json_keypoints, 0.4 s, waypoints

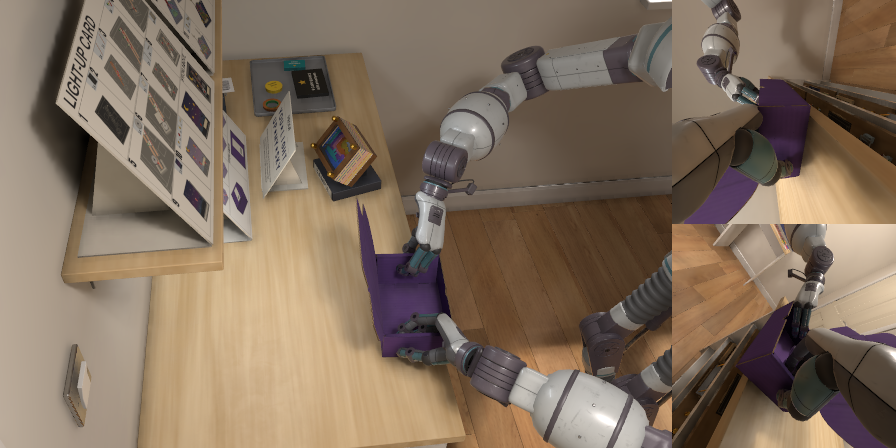R 645 -110 849, 47 2 -88, 9 99 7, 14, tips 19 43 149, 29 77 152, 6 76 152. L 690 114 838, 77 -26 -58, 25 96 -10, 7, tips 23 -49 153, 30 -77 154, 6 -76 154. Base. Camera 945 945 2063, -9 -70 -71, -99 12 1
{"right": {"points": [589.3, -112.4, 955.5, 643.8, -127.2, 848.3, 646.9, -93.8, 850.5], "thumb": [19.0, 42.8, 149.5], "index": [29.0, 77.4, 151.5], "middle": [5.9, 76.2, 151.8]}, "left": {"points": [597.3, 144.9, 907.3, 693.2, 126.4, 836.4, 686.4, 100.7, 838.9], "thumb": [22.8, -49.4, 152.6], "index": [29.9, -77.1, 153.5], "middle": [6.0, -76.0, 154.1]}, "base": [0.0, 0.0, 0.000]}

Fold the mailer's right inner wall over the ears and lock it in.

{"right": {"points": [597.2, -98.2, 942.1, 649.6, -117.8, 835.5, 652.3, -98.0, 835.1], "thumb": [24.9, 65.5, 141.4], "index": [29.2, 65.1, 147.8], "middle": [6.1, 73.8, 150.8]}, "left": {"points": [593.5, 144.3, 885.0, 689.2, 118.1, 816.7, 684.0, 99.0, 819.6], "thumb": [21.8, -58.0, 149.7], "index": [30.0, -75.5, 153.1], "middle": [6.1, -76.0, 153.7]}, "base": [0.0, -0.1, 0.000]}
